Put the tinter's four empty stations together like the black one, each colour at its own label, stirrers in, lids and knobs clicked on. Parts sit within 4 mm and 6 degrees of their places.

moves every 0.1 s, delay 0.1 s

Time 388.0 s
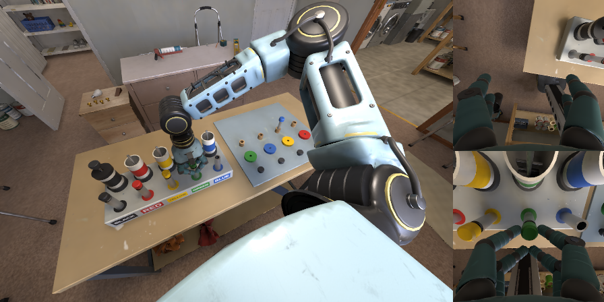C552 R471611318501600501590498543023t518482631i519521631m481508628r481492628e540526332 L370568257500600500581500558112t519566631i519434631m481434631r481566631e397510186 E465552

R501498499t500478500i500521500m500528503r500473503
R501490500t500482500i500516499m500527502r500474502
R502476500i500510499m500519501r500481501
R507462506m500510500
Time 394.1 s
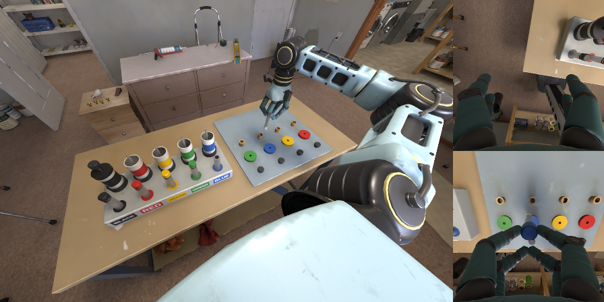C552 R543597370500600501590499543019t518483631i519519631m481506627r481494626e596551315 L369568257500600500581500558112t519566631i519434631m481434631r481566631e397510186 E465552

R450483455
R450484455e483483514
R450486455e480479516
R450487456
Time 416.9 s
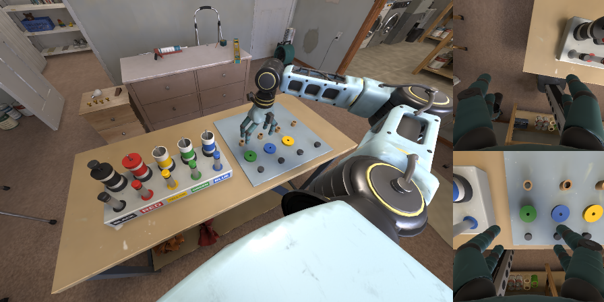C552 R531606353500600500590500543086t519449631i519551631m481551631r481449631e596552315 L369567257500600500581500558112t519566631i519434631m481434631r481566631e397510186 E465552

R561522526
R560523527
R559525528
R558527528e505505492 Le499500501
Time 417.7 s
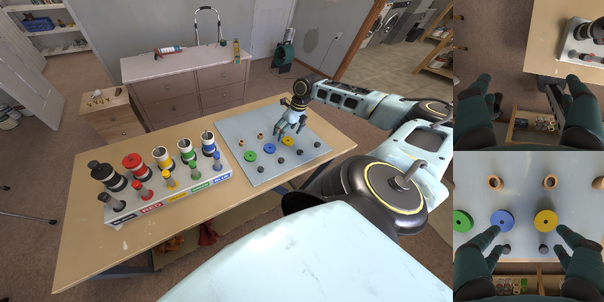C552 R568623372500600499590500543086t519449631i519551631m481551631r481449631e603555305 L369568258500600500581500558112t519566631i519434631m481434631r481566631e396510186 E465552

R523535513
R513527507
R506516502
hold
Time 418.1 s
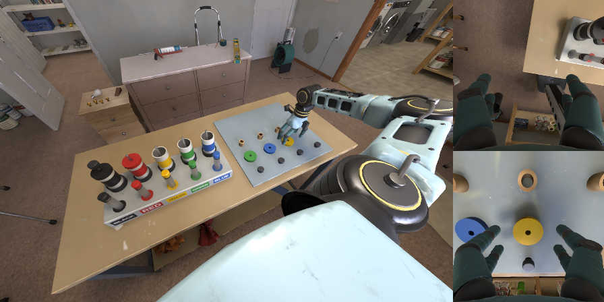C552 R577635377501600499590500543086t519449631i519551631m481551631r481449631e600555309 L369568257500600500581500558112t519566631i519434631m481434631r481566631e396510186 E465552

hold
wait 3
R499499499
R497499498
hold
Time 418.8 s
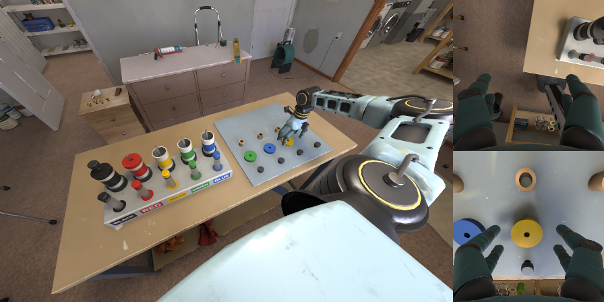C552 R577637378501600500590499543086t519449631i519551631m481551631r481449631e600555309 L369568257500600500581500558112t519566631i519434631m481434631r481566631e396510186 E465552

hold
hold
R500506499t500503500i500498500m500498500r500502500
R500512499t500513500i500489500m500488500r500511500
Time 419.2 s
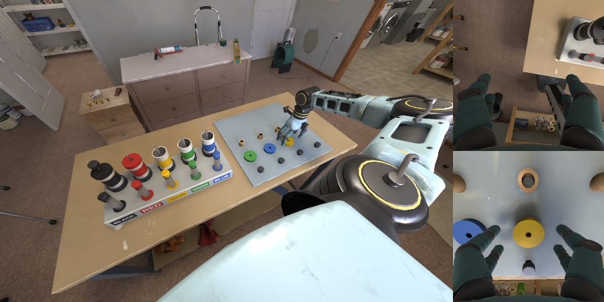C552 R577637377501600500590499543086t519449631i519551631m481551631r481449631e600555309 L369568257500600500581500558112t519566631i519434631m481434631r481566631e396510186 E465552

R499514499i500489500r500511500
R499511499t500512500i500489500m500489500r500511500
R500507499t500512500i500489500m500489500r500511500
Rt500512500i500489500m500488500r500512500
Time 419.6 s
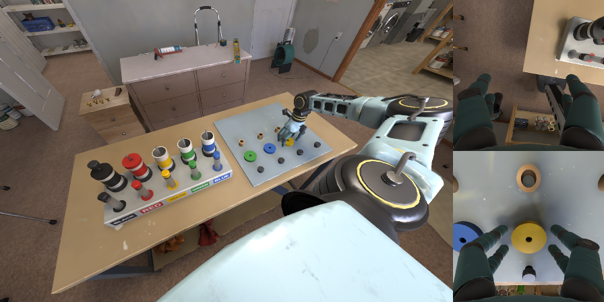C552 R576641377501600500590499543063t519462631i519541631m481540631r481459631e599556311 L369568257500600500581500558112t519566631i519434631m481434631r481566631e396510186 E465552

Rt500505500i500488500m500488500r500512500
R500499499t500504500i500495500m500495500r500505500
Rt500501500i500499500m500499500r500501500
R499497499t500510498i500487497m500486497r500514497
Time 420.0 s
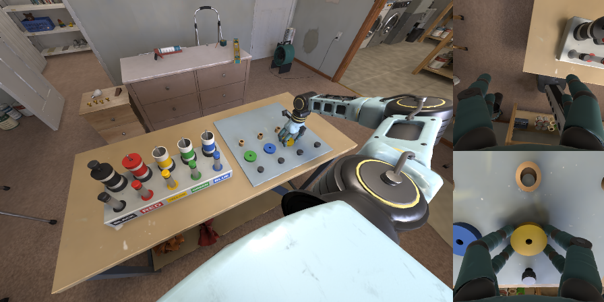C552 R577642377501600500590499543044t519471631i519531632m481532632r481469632e599556311 L369568257500600500581500558112t519566631i519434631m481434631r481566631e396510186 E465552

R498488498t500519494i500473491m500471491r500528491
R494478495t500525491i500464485m500462485r500537485
R483469487t499523492m500463485
R471465479
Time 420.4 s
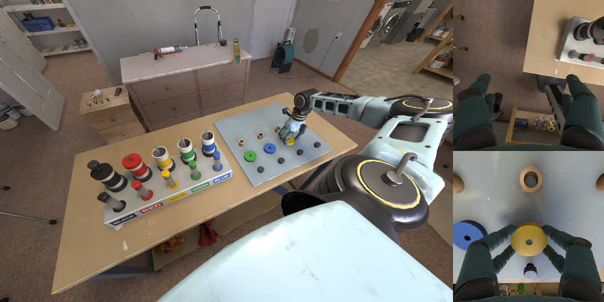C552 R575638377501600500590499543037t520475630i519528631m481530631r481472631e600555310 L369568257500600500581500558112t519566631i519434631m481434631r481566631e396510186 E465552

R460464473t499521493
R453465471
R449467470
R447469470
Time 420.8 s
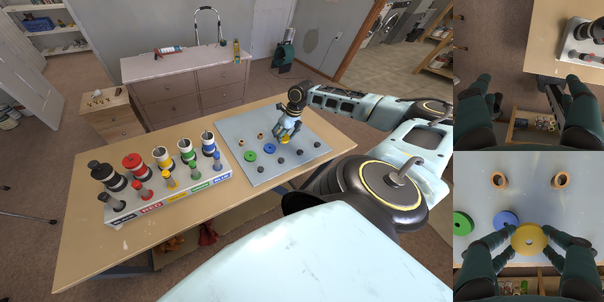C552 R562626368501600501590499543037t520475630i519528631m481530631r481472631e603555306 L369568258500600500581500558112t519566631i519434631m481434631r481566631e396510186 E465552

R446471471
R445472472
R444473473
R442474473
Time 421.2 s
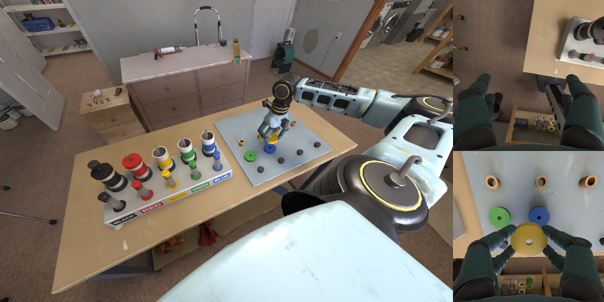C552 R544616359501600501590498543037t520475630i519528631m481530631r481472631e601554308 L369568258500600500581500558112t519566631i519434631m481434631r481566631e396510186 E465552

R441475474
R441476475e471490531 Le500499501
R441476476
R441476478
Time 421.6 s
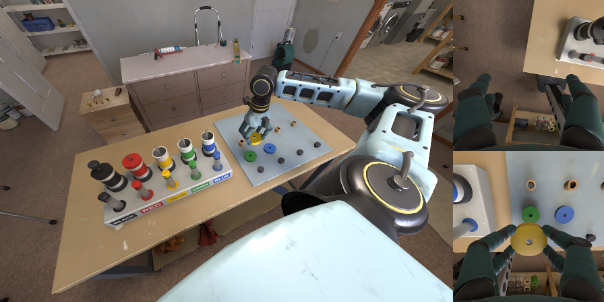C552 R523608350501600501590499543037t520475630i519528631m481530631r481472631e594552317 L369568258500600500581500558112t519566631i519434631m481434631r481566631e397510186 E465552

R441477479
R440478479
R439479480
R438480481e444483523
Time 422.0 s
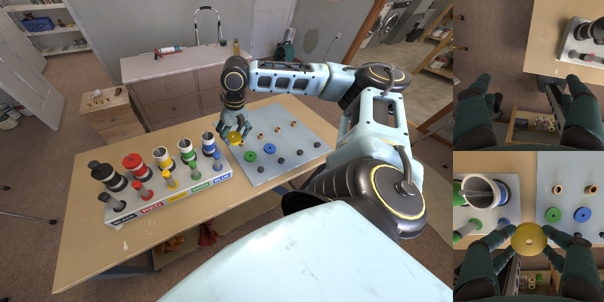C552 R503600343502600501590498543037t520475630i519528631m481530631r481472631e580547328 L369568257500600500581500558112t519566631i519434631m481434631r481566631e397510186 E465552

R438481483e443481518
R438482484
R437483485i501467486m501463484r501535485
R436484486
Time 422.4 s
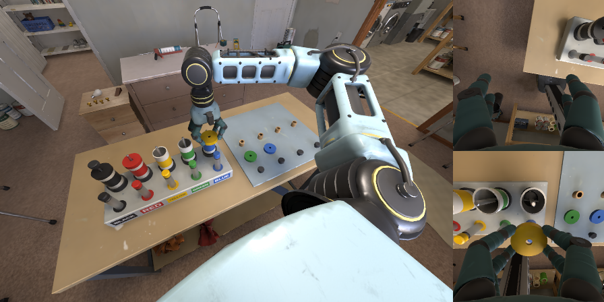C552 R482594338502600500590498543037t520475630i519528631m481530631r481472631e560541335 L370568257500600500581500558112t519566631i519434631m481434631r481566631e397510186 E465552

R436487487i501467486m501464485r501535485
R435489489
R435493490
R437499492t498521493i501467487m501464485r501535485e437498485
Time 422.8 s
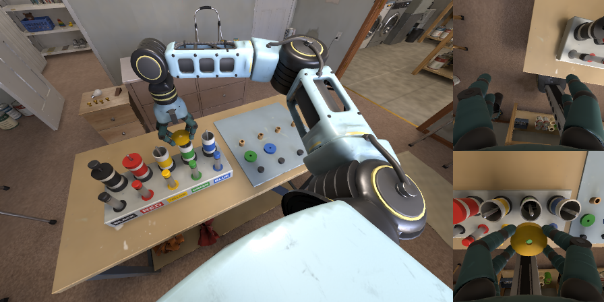C552 R459589334502600500590498543037t520474630i519528631m481530631r481472631e538538335 L370568257500600500581500558112t519566631i519434631m481434631r481566631e397510185 E465552

R446509494i501467487m501464485r501535485
R457517497i501467487m501464485r501535485
R475522499i501467487m501464485r501535485
R489522501i501467487m501464485r501535485
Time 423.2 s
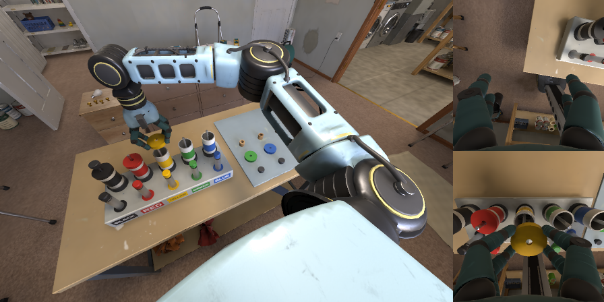C552 R443592332502600500590498543037t519474630i519528631m481530631r481472631e519538330 L370568257500600500581500558112t519566631i519434631m481434631r481566631e397510186 E465552

R499515502i501467487m501464485r501535485
Ri501467487m501464485r501535485
R502502500i501467487m501464485r501535485
Ri502467487m502464485r501535485
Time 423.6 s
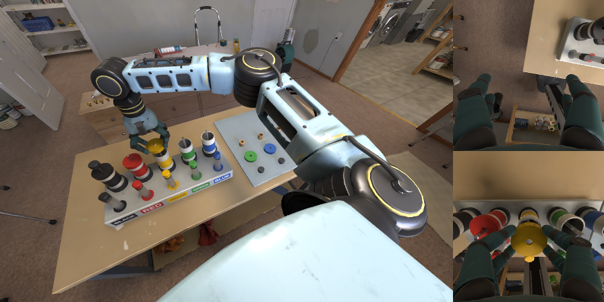C552 R439597332501600500590499543037t519474630i519528631m481530631r481472631e516541329 L370568257500600500581500558112t519566631i519434631m481434631r481566631e397510185 E465552

Ri502467487m502464485r502535485
Ri502467487m502464485r502535485
Ri502467487m502464485r502535485
R502499500i502467487m502464485r502535485
R503499501i502467487m502464485r502535485
Ri502467487m502464485r502535485
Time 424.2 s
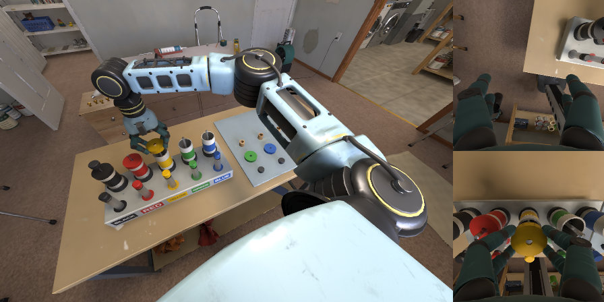C552 R439598332501600500590499543037t519474630i519528631m481530631r481472631e516542330 L370568257500600500581500558112t519566631i519434631m481434631r481566631e397510185 E465552

Ri502467487m502464485r502535485
Ri502467487m502464485r502535485
Ri502467487m502464485r502535485
Ri502467487m502464485r502535485
Ri502467487m502464485r502535485
R502500499i502467487m502464485r502535485
R502502499i502467487m502464485r502535485
R501504499i502467487m502464485r502535485
